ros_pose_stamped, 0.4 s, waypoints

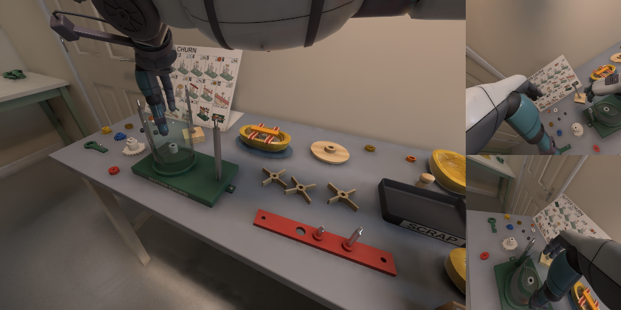R 561 380 174, 1 0 -100, 77 64 0, 102, tips 21 -3 154, 30 119 155, 5 120 155. L 522 590 410, 0 0 -100, -100 0 0, 119, tips 21 14 152, 30 -130 154, 6 -130 154. Base. Camera 260 39 374, 71 36 -61, 45 -89 0
right_pose: {position: {x: 0.5610, y: 0.3796, z: 0.1742}, orientation: {x: 0.422, y: 0.906, z: 0.000, w: 0.004}}
right_gripper: {position: 0.1019}
right_thumb: {thumb_x: 0.0210, thumb_y: -0.0027, thumb_z: 0.1537}
right_index: {index_x: 0.0298, index_y: 0.1195, index_z: 0.1550}
right_middle: {middle_x: 0.0054, middle_y: 0.1198, middle_z: 0.1545}
left_pose: {position: {x: 0.5220, y: 0.5903, z: 0.4096}, orientation: {x: 0.707, y: -0.707, z: 0.000, w: 0.000}}
left_gripper: {position: 0.1190}
left_thumb: {thumb_x: 0.0214, thumb_y: 0.0135, thumb_z: 0.1519}
left_index: {index_x: 0.0299, index_y: -0.1296, index_z: 0.1536}
left_middle: {middle_x: 0.0057, middle_y: -0.1301, middle_z: 0.1545}
base: {forward: 0.0000, left: 0.0000, turn_left: 0.000}

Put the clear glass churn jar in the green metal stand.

right_pose: {position: {x: 0.5580, y: 0.3797, z: 0.1672}, orientation: {x: 0.422, y: 0.906, z: 0.003, w: 0.010}}
right_gripper: {position: 0.0869}
right_thumb: {thumb_x: 0.0221, thumb_y: 0.0326, thumb_z: 0.1538}
right_index: {index_x: 0.0289, index_y: 0.0962, index_z: 0.1568}
right_middle: {middle_x: 0.0058, middle_y: 0.1069, middle_z: 0.1544}
left_pose: {position: {x: 0.5219, y: 0.5902, z: 0.4096}, orientation: {x: 0.707, y: -0.707, z: 0.000, w: 0.000}}
base: {forward: -0.0002, left: 0.0002, turn_left: 0.000}
